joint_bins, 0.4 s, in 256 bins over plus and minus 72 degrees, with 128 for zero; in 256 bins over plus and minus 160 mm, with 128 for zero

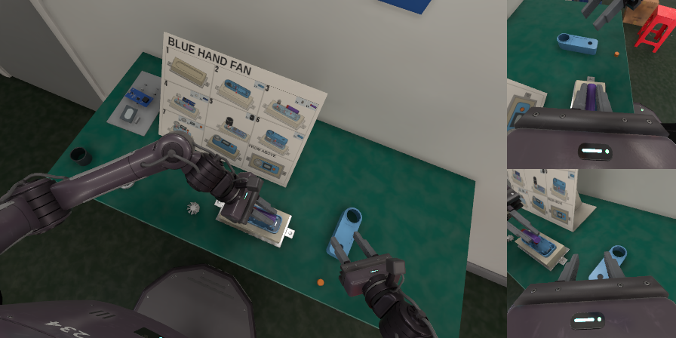R joints 44 99 -95 124 9 3 -117, 414 -293 118, 67 47 -57, 57 -82 0, 48. L joints 26 22 -46 98 -63 -19 -147, 404 -104 97, 1 -77 -64, -100 -1 0, 17. Torso joints 731. Base. Camera 227 -87 776, 38 9 -92, 38 -92 6

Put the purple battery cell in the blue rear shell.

128 128 128 128 128 128 128 110 128 126 125 121 131 130 121 23 128 128 128 128
